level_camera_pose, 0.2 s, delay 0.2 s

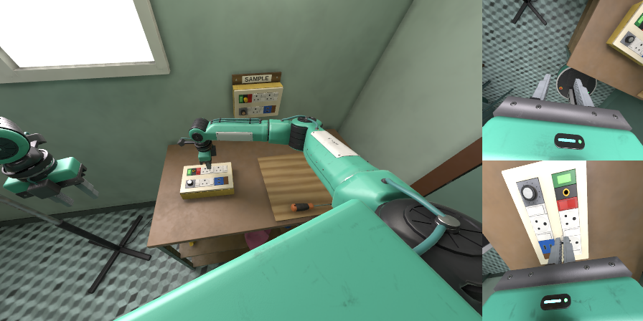R -151 587 482, 0 100 0, -12 0 99, 5. L -433 395 211, 0 100 -1, 92 1 40, 48. Base. Head -24 49. Camera 712, 0 75 66, 100 0 0
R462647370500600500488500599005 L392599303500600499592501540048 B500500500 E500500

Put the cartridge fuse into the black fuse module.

R442649373500600500488500599004 E501500
